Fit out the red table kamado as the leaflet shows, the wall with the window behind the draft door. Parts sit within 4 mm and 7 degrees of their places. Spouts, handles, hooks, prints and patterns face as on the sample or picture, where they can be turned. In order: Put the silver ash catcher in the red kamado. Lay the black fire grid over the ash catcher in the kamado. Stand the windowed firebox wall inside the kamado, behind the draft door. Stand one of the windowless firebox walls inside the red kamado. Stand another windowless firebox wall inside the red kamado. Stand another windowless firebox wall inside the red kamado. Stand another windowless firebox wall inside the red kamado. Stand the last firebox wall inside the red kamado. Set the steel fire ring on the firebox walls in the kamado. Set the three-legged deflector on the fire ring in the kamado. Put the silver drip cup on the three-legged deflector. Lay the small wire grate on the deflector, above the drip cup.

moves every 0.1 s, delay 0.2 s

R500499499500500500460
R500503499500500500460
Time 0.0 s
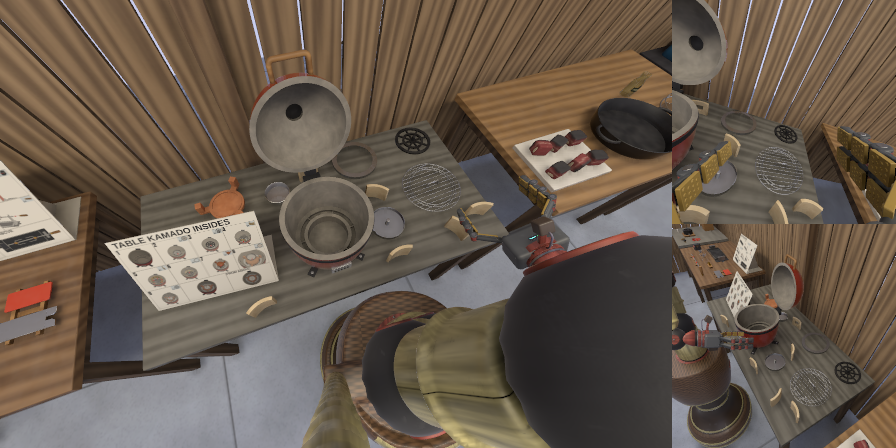C563 R590628330485531594586458528132e532530246

R499510500500500500460
R497522502497499500500
R493535505494498501500
R490540508491498502460
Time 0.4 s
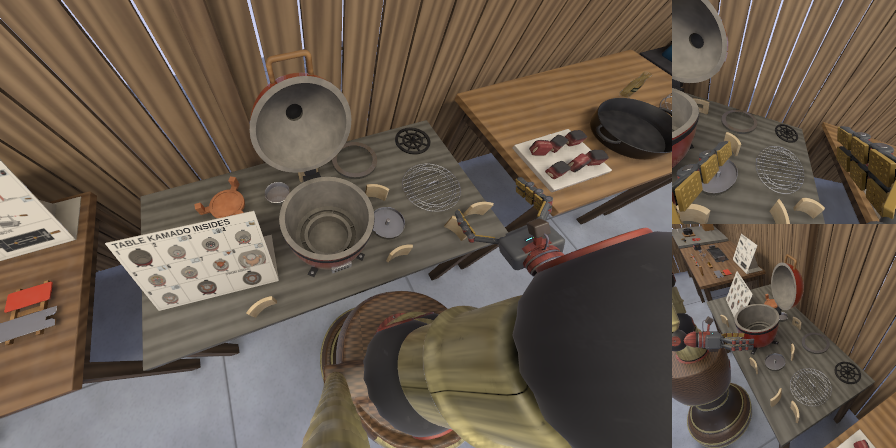C563 R589633331484533593586458529130e537530247

R488538509488498501460
R486533510487498501460
R484529510487498501460
R484528511487498500460
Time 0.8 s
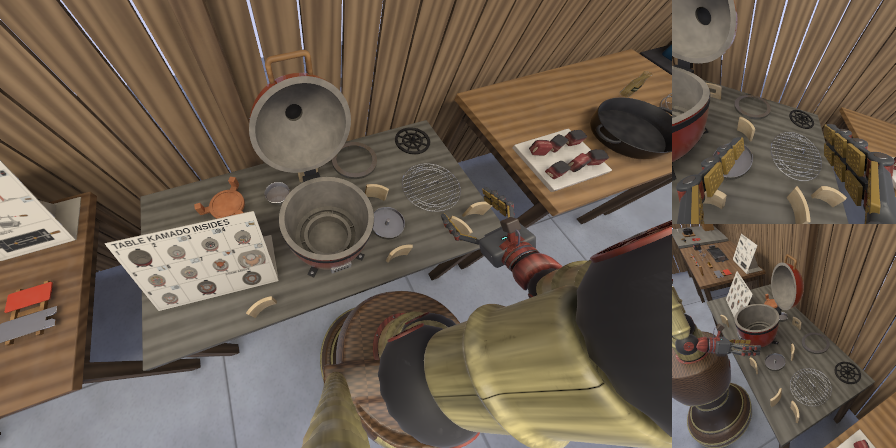C563 R584650335480546587586466538098e546531250

R484526512487498500460
R484526512487498500463
R484526512487498500500
R484526513487499500500
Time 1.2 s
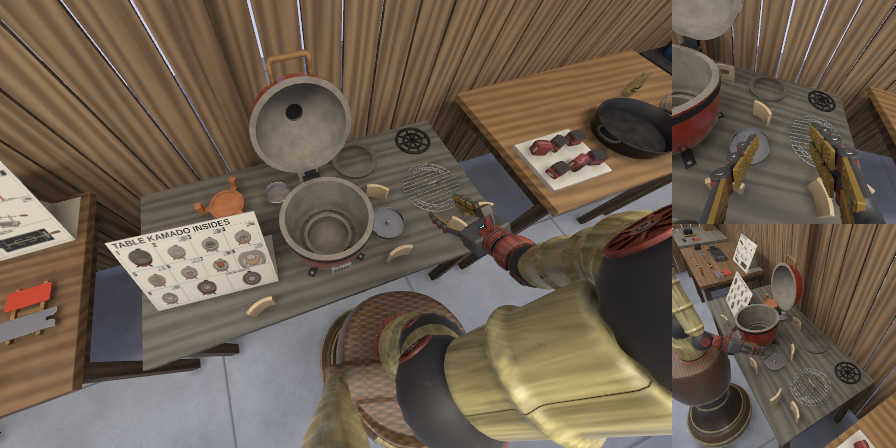C563 R577662341477562575585475547061e551531253

R484526514487499500500
R483526514488499499500
R483526513488500499500
R483526512488500499500
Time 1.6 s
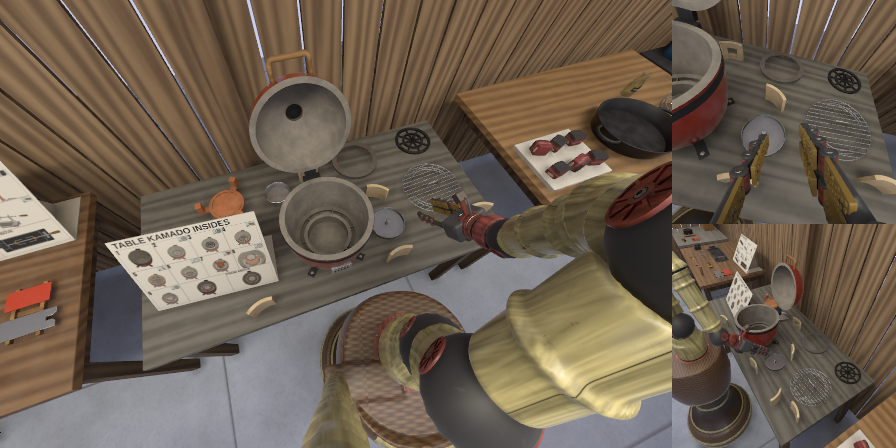C563 R570674347476575562584484552042e556532263

R484526513488500498500
R485526514488500498500
R485526513489500498500
R485528513489500498500
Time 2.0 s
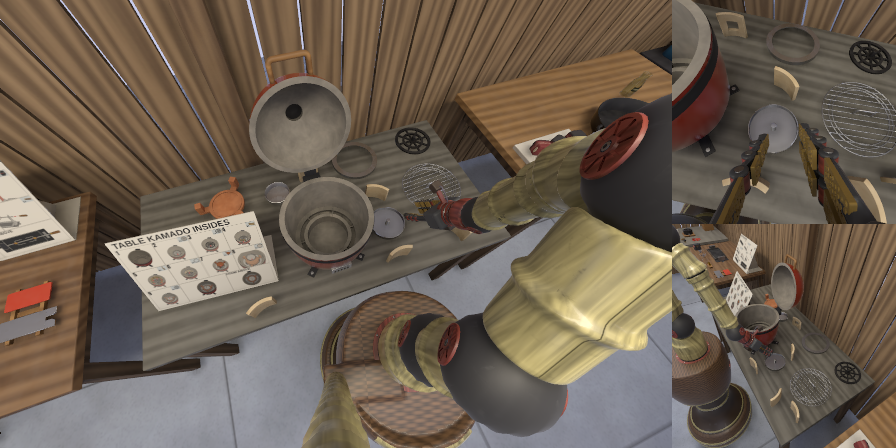C563 R563686353478586546583492555042e559534277

R484530513489500498500
R485534514490501498500
R486539514492501498500
R489535511495500499500
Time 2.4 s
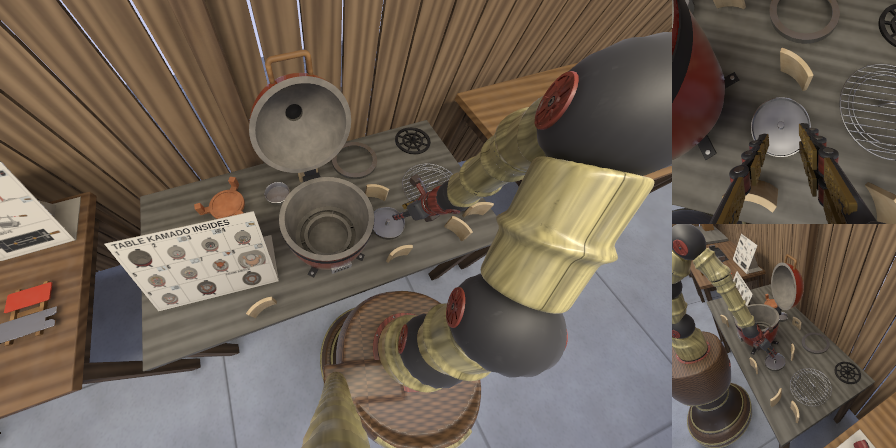C563 R557700359481593531584499555042e559540297

R493526506
R497514502
hold
hold
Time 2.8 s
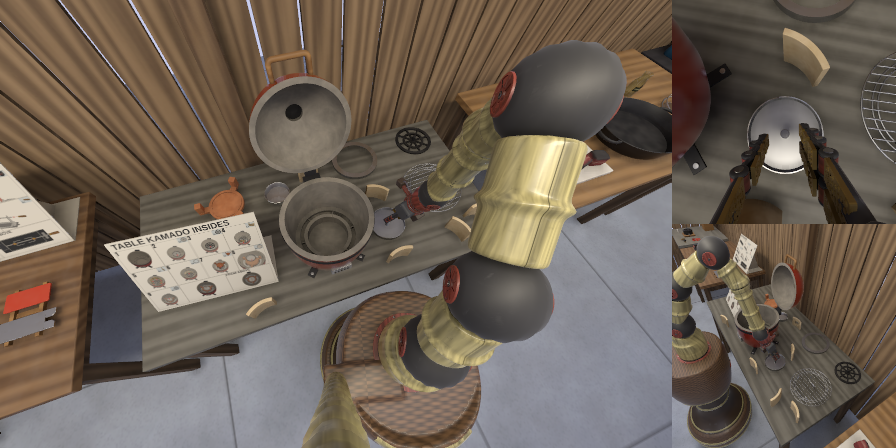C564 R553712361482595526583501555042e559548307

hold
hold
hold
hold
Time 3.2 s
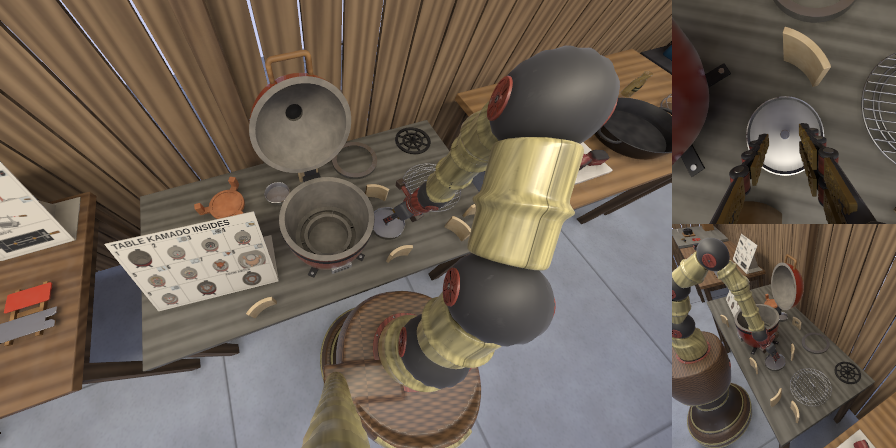C563 R553712362481594527583501555042e559549308

R500498498
hold
hold
R500500499
R501508499
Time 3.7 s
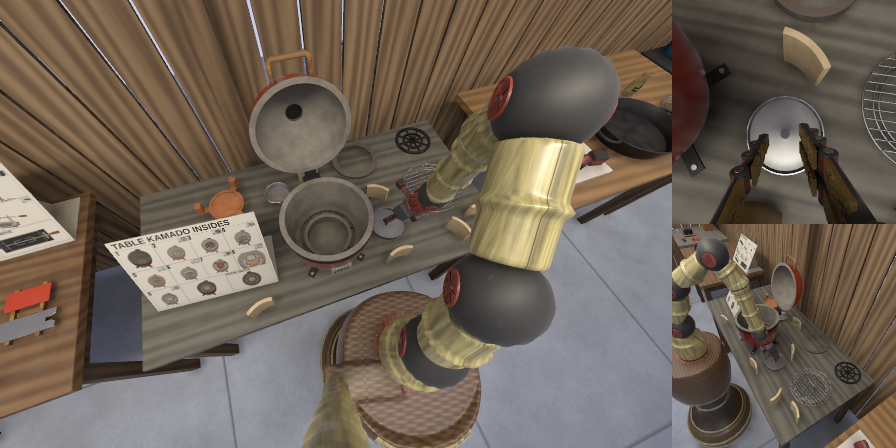C563 R553712362481594527584501555042e559549308

R501517500500500499500
R499525502
R497527504500500500460
R497524503500501500460
